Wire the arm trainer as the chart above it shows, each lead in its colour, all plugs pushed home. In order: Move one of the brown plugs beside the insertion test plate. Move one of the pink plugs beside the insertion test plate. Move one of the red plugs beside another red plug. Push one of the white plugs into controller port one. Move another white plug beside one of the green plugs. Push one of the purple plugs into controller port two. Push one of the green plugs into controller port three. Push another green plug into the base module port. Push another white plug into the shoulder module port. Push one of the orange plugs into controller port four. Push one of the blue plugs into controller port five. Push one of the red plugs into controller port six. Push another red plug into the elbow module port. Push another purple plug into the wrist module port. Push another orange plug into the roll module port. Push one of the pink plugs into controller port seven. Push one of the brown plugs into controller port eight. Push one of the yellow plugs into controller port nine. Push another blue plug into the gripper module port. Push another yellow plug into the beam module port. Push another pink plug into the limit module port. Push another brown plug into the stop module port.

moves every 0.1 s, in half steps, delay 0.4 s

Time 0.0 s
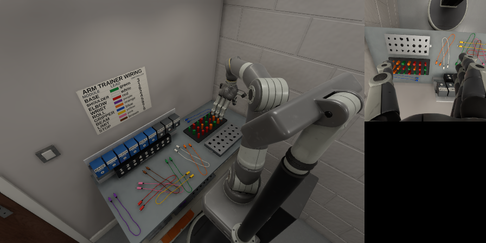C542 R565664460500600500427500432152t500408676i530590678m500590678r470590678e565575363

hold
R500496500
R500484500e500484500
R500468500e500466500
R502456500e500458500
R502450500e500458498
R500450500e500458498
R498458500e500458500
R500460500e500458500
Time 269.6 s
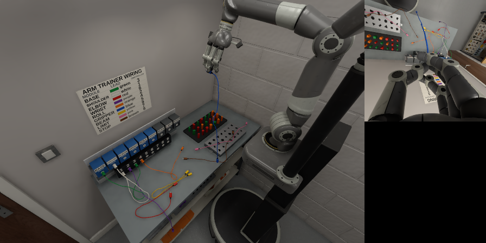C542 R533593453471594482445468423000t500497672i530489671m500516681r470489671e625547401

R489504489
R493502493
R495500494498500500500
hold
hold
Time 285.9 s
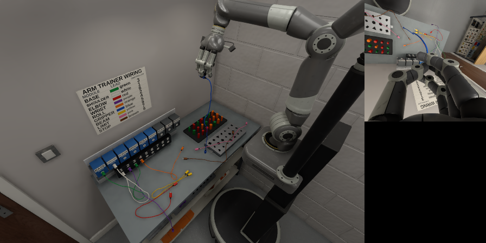C542 R525595445471592474447462424000t500497673i530489671m500516681r470489671e620547402

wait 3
R509512511
R517526522
R517550530500498502500
R511570531502498504500
R487580509502498504500
R462582482502498504500
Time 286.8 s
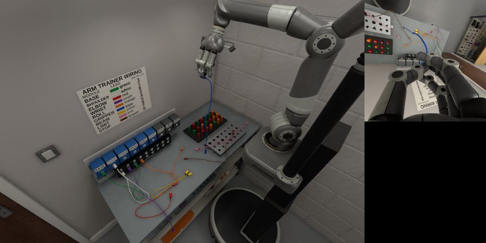C542 R525596446471592474447462424000t500497673i530489671m500516681r470489671e620547402

R445576458504496502500
R438566445504496502500
R441564440506496501500
R451568437
R458570432504496502500
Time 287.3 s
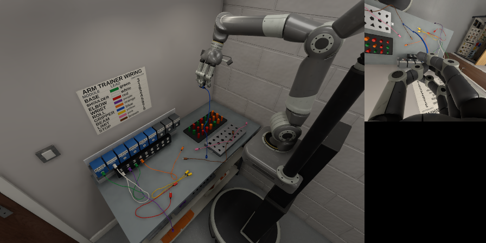C542 R524615450469592474449462423000t500497673i530489671m500516681r470489671e619547402

R468572429506496499500
R478574426506496497500
R484574425506496495500
R488576429506494495500
R487582433506494495500
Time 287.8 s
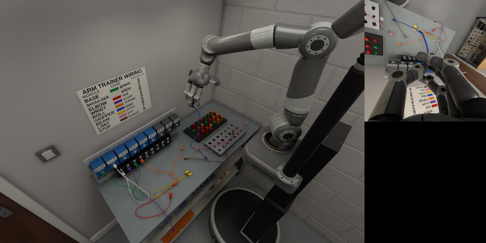C542 R509634434470593477452464420000t500497673i530489671m500516681r470489671e613547402

R481586442505496493500
R476590450507496491500e432512483
R472594463507496491500
R469596473507494491500
R464598488507496491500
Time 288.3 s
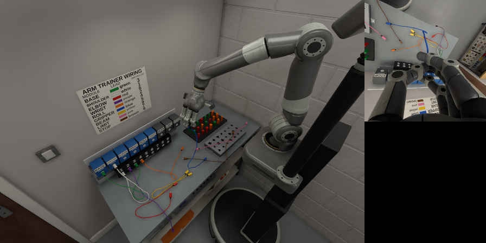C542 R505656415476595480455471416000t500497673i530489671m500516681r470489671e606548400

R460596498507498491500
R457594509505498491500
R456592517505498493500
R458590525507498493500
R461586530507498493500
